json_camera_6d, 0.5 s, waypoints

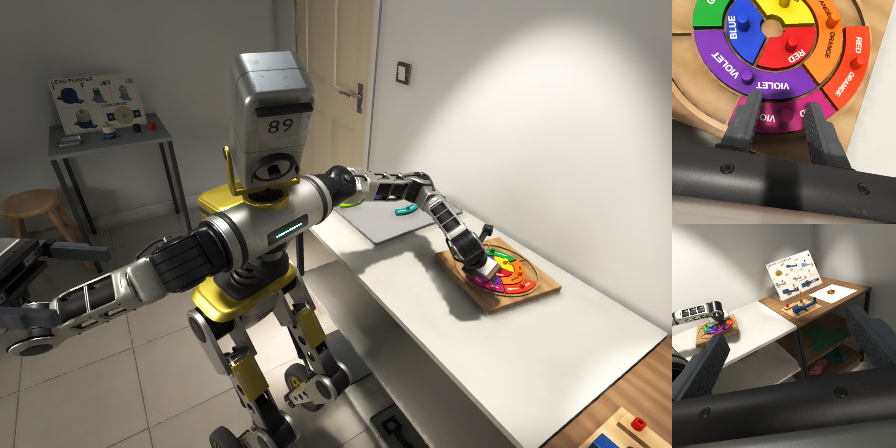R -330 74 477, 100 7 7, 2 53 -85, 110. L 435 145 1095, 52 44 73, 56 47 -68, 41. Base. Camera 786, 3 -83 -55
{"right": {"position": [-0.330, 0.074, 0.477], "rotation": [0.096, -0.844, -0.527, 0.017, 0.531, -0.847], "gripper": 0.110}, "left": {"position": [0.435, 0.145, 1.095], "rotation": [0.642, -0.766, 0.007, 0.563, 0.466, -0.683], "gripper": 0.041}, "base": [0.000, 0.000, 0.000]}

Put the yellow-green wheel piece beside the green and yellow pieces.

{"right": {"position": [-0.330, 0.074, 0.477], "rotation": [0.096, -0.845, -0.527, 0.017, 0.531, -0.847], "gripper": 0.110}, "left": {"position": [0.371, 0.073, 1.155], "rotation": [0.337, -0.911, 0.237, 0.908, 0.248, -0.338], "gripper": 0.041}, "base": [0.000, 0.000, 0.000]}
